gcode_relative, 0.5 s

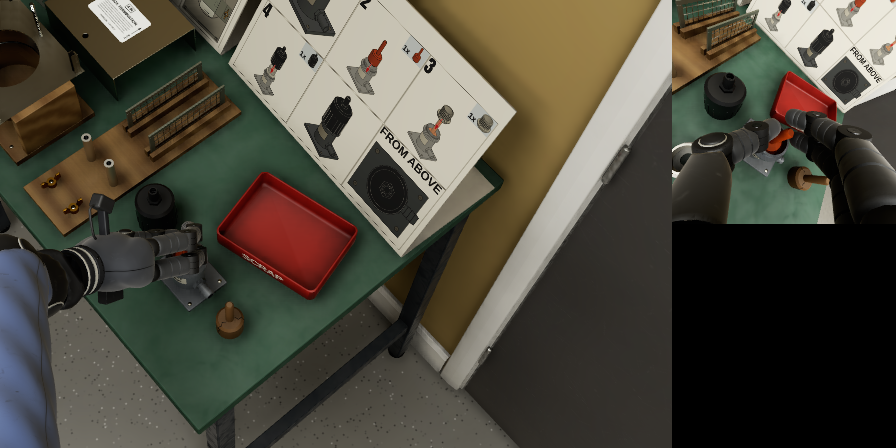R 796 182 116, 69 31 -65, 68 -57 46, 8, tips 0 -16 176, 15 11 176, -15 18 179. Base. Camera 701 -387 1376, 22 38 -90, 94 -34 8

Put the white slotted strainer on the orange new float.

G91 G1 X-56.9 Y5.1 Z2.5 A5.2 B3.6 C-0.8 S51.4
M100 (thumb) 0.0 -20.0 0.0
M100 (index) 0.0 23.1 1.2
M100 (middle) 0.0 15.9 -1.0
